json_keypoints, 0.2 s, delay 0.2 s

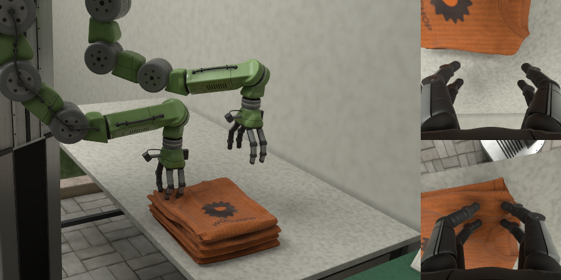R 355 146 89, -1 0 -100, -77 63 0, 36, tips 18 -26 147, 18 26 146, -18 26 146, -18 -26 147. L 527 323 205, 0 0 -100, -83 56 0, 109, tips 18 62 147, 18 -63 147, -18 -63 147, -18 62 147. Base. Camera 1015 -1102 775, -37 86 -34, 90 42 8
{"right": {"points": [355.5, 146.2, 209.4, 376.5, 128.2, 89.3, 332.9, 163.8, 89.5], "thumb": [18.2, -26.4, 146.5], "index": [18.4, 25.9, 146.4], "middle": [-18.4, 26.1, 146.5], "ring": [-18.4, -25.9, 146.7]}, "left": {"points": [526.8, 322.7, 324.8, 473.1, 358.9, 205.0, 580.2, 286.9, 204.7], "thumb": [18.1, 62.4, 146.8], "index": [18.4, -62.7, 147.2], "middle": [-18.4, -62.7, 147.1], "ring": [-18.4, 62.5, 146.9]}, "base": [0.0, 0.0, 0.000]}

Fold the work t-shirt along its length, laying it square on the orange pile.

{"right": {"points": [351.3, 139.5, 209.9, 373.7, 123.4, 89.8, 328.5, 157.3, 90.1], "thumb": [18.2, -26.6, 146.5], "index": [18.4, 25.5, 146.8], "middle": [-18.4, 26.2, 146.4], "ring": [-18.4, -26.4, 146.9]}, "left": {"points": [526.7, 322.6, 324.8, 472.8, 358.9, 205.0, 580.3, 286.7, 204.7], "thumb": [18.1, 62.2, 146.8], "index": [18.4, -63.0, 147.1], "middle": [-18.4, -63.0, 147.1], "ring": [-18.4, 62.8, 146.8]}, "base": [0.0, 0.1, 0.000]}
